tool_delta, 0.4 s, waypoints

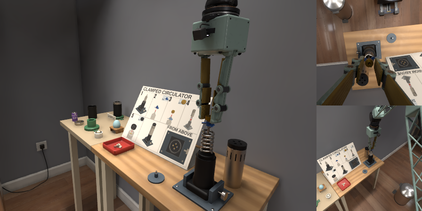R 152 134 490, 0 100 0, -50 0 87, 33. Camera 395, 1 23 97, 100 -3 0

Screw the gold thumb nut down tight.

R500500500500500444500
